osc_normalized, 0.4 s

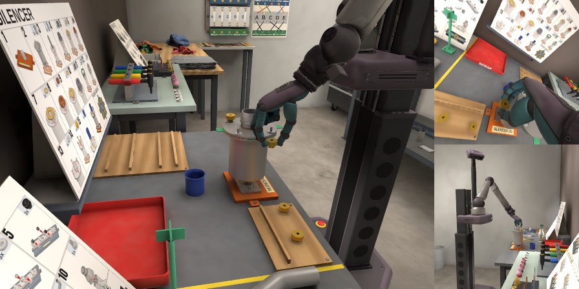R 383 294 190, 0 0 -100, 98 -19 0, 18, tips 15 32 124, 24 65 125, 6 64 125, -10 42 56, -22 42 51. Base. Camera 601 894 469, -14 -90 -42, -99 14 2

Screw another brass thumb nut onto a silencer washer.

[0.200, -0.223, 0.165, 0.005, -0.005, -0.423, 0.93, -0.004, 0.002, 0.007, 0.000, 0.000, 0.000, 0.000, 0.000, 0.000, 0.003, 0.007, -0.007, 0.000, 0.000, 0.000, 0.000, 0.000, 0.000]
